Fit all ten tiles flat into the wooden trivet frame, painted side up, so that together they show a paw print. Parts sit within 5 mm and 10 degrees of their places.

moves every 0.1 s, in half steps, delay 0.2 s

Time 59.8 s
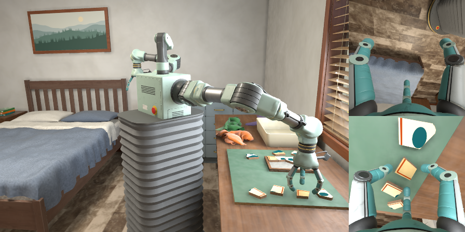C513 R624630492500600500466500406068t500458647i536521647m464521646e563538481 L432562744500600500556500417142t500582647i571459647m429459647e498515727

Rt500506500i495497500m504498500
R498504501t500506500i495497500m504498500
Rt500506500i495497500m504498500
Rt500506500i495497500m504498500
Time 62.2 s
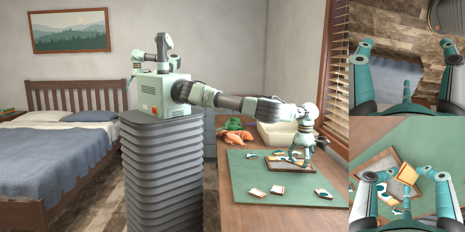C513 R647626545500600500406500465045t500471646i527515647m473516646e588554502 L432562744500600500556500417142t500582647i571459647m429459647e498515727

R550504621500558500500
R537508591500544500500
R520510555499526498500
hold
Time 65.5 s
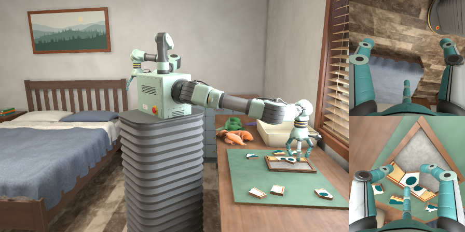C513 R650628564501600498401501486066t500459646i536520647m465521646e598560517 L432562745500600500556500417142t500582647i571459647m429459647e497515727

R369488381499392502500
R370492384499392502500
R369494381499392502500
R369496381501392502500
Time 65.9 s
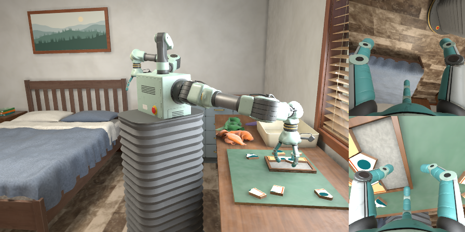C513 R629626544501600499427500432067t500459646i536520647m464521647e581550494 L432562744500600500556500417142t500582647i571459647m429459647e497515727

R369498381501392502500e374420437
R369502381501392502500e376422452
R370504384499392502500e376424462
R374508385500394500500e384424477
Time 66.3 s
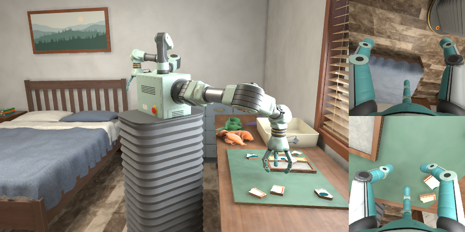C513 R608625524501600500480500402067t500459646i536520647m465521647e561537480 L432562744500600500556500417142t500582647i571459647m429459647e498515727

R382510393500400500500e396432486
R407516415500422500500
R435518441499446502500
R465516470499470502500
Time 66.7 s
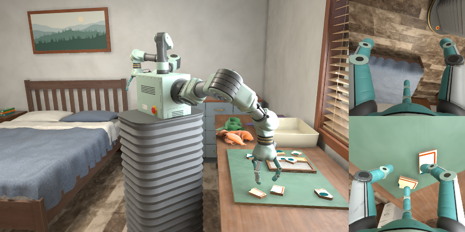C513 R587627505501600500539500408067t500459646i536520647m465521647e541524474 L432562744500600500556500417142t500582647i571459647m429459647e498515727

R483508485
hold
hold
R498498499
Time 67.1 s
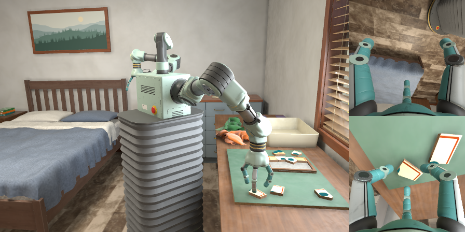C513 R579630497500600500561500420067t500459646i536520647m465521647e535520474 L432562744500600500556500417142t500582647i571459647m429459647e498515727

hold
R500508500t500505500i495498500m505497500
R501526502
R501536502t500505500i495497500m505497500
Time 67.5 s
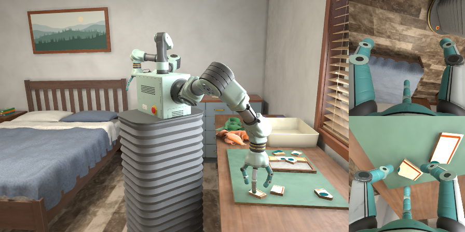C513 R579630497500600500561500421066t500459646i536520647m465521647e535520474 L432562744500600500556500417142t500582647i571459647m429459647e498515727

R499534502t500505500i495497499m505497499
R498520499t500505500i495497500m505497500
Rt500505500i495497500m505497500
Rt500505500i496498500m504497500
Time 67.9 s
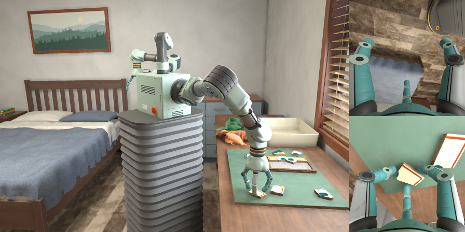C513 R580635497500600500561500421052t500466646i530517647m471517647e538523474 L432562744500600500556500417142t500582647i571459647m429459647e498515727

R498498499t500505500i495497500m505497500
Rt500501500i497498499m503498499
Rt500504498i493496497m507496497
Rt500505498i492495497m509495497
Ri492496497m508496497
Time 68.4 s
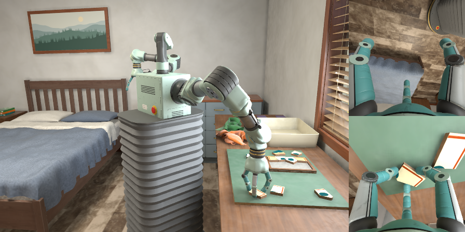C513 R579636497500600500561500421044t500470647i526515647m475514647e539524474 L432562744500600500556500417142t500582647i571459647m429459647e498515727

R498496499
R498484499
R499472502500504500500
R510464515500518500500
R526464534500538500500e502508499
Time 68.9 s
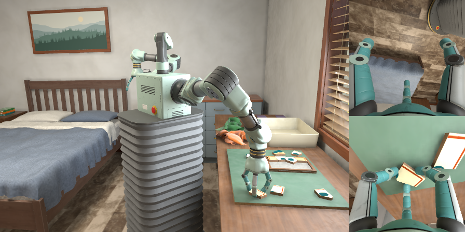C513 R580636497500600500561500421043t500470646i526514646m475514647e539524474 L432562744500600500556500417142t500582647i571459647m429459647e498515727

R552470568500574500500
R578474596500606500500
R593478615500630500500
R599480622500640500500e604576522
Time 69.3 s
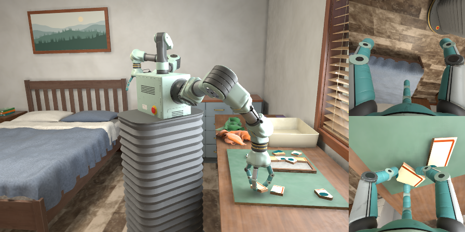C513 R583630502500600500545500411043t500470646i526514646m475514647e539524474 L432562744500600500556500417142t500582647i571459647m429459647e498515727

R601484625501644498500e611580532
R601486625501644498500e618578547
R601488625499644498500
R599492624500642500500
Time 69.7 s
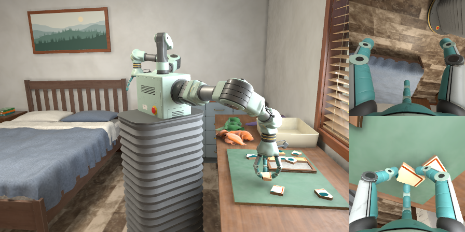C513 R599628521499600500472500404043t500470646i526514646m475514647e555536477 L432562745500600500556500417142t500582647i571459647m429459647e498515727

R595498621500640500500
R589500613500630500500
R569508589501604498500
R548512561501572498500
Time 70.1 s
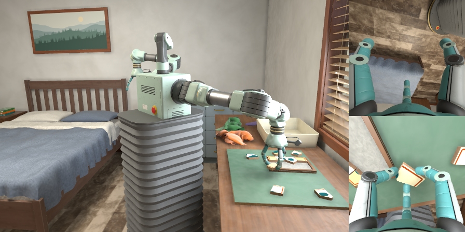C513 R615626542500600500411500454043t500470646i526514646m475514647e575547488 L432562744500600500556500417142t500582647i571459647m429459647e498515727

R523510531501540498500
R509506513
hold
hold
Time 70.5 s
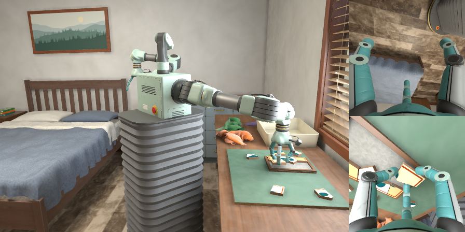C513 R625628554500600500400500502043t500470646i526514646m475514647e585552498 L432562745500600500556500417142t500582647i571459647m429459647e498515727

hold
R498500499500500500500
R498504499
R497512497
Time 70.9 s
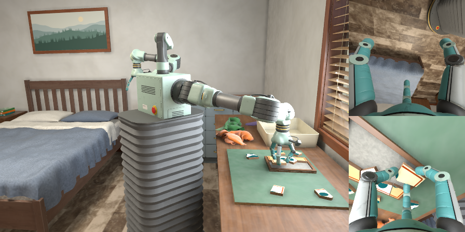C513 R626629555500600500400500504043t500470646i526514646m475514647e586553499 L432562744500600500556500417142t500582647i571459647m429459647e498515727

R497518497
R496516499
R496510499
R494504498
